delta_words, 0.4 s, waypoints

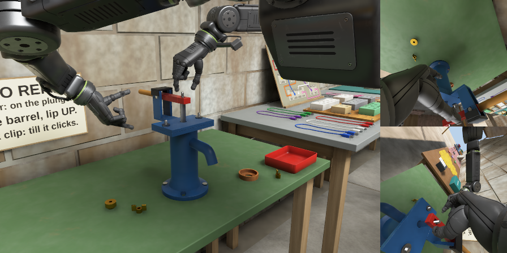R -15 108 775, -17 97 20, -80 -2 -59, 26, tips 13 13 104, 13 65 105, 6 37 62, -8 34 55, -18 33 50. L -172 170 783, 82 5 58, -5 -99 15, 60, tips 12 11 103, 13 -88 104, 5 -36 62, -8 -34 55, -18 -32 50. Base. Camera 414, -1 27 96, 100 2 0

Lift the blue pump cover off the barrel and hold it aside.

R away 1t500500500i500500500m500500499r500500500l500500500 L right 0 open 8t500506498i501491496m499493514r500499507l501501502 B500500500
